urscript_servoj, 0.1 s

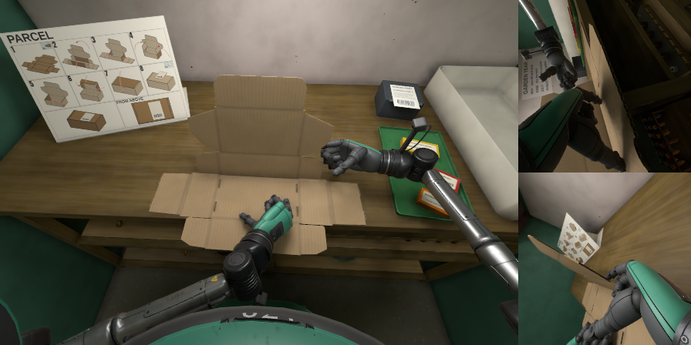R joints 21 35 -22 75 122 -69 10, 461 -126 110, -41 91 5, 86 41 -30, 68, tips 15 -12 123, 15 97 125, 6 44 74, -10 40 66, -21 39 60. L joints 3 27 -61 117 -42 -53 -4, 371 4 11, 77 33 -55, -40 92 0, 73, tips 15 14 122, 15 -105 124, 6 -44 75, -10 -40 66, -21 -39 60. Torso joints 296. Base. Head 3 50. Camera 106 4 541, 58 4 -81, 6 -100 0
servoj([0.3609, 0.6036, -0.3830, 1.3114, 2.1362, -1.2111, 0.1722]) # right
rq_move(75) # right
set_thumb([0.015, -0.012, 0.123]) # right
set_index([0.015, 0.097, 0.125]) # right
set_middle([0.006, 0.044, 0.074]) # right
set_ring([-0.010, 0.040, 0.066]) # right
set_little([-0.021, 0.039, 0.060]) # right
servoj([0.0593, 0.4794, -1.0711, 2.0462, -0.7414, -0.9200, -0.0681]) # left
rq_move(62) # left
set_thumb([0.015, 0.014, 0.122]) # left
set_index([0.015, -0.105, 0.124]) # left
set_middle([0.006, -0.044, 0.075]) # left
set_ring([-0.010, -0.040, 0.066]) # left
set_little([-0.021, -0.039, 0.060]) # left
set_torso([0.296])
set_base([0.000, 0.000, 0.0000])
set_head([0.0558, 0.8795])

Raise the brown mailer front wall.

servoj([0.3917, 0.5735, -0.3612, 1.2575, 2.0995, -1.3415, -0.1623]) # right
rq_move(82) # right
set_index([0.014, 0.093, 0.127]) # right
set_middle([0.006, 0.044, 0.075]) # right
set_ring([-0.010, 0.040, 0.067]) # right
servoj([0.0641, 0.4789, -1.0757, 2.0332, -0.7088, -0.9343, -0.0910]) # left
rq_move(101) # left
set_thumb([0.022, 0.007, 0.124]) # left
set_index([0.026, -0.091, 0.127]) # left
set_ring([-0.010, -0.040, 0.067]) # left
set_torso([0.295])
set_base([0.000, 0.000, 0.0001])
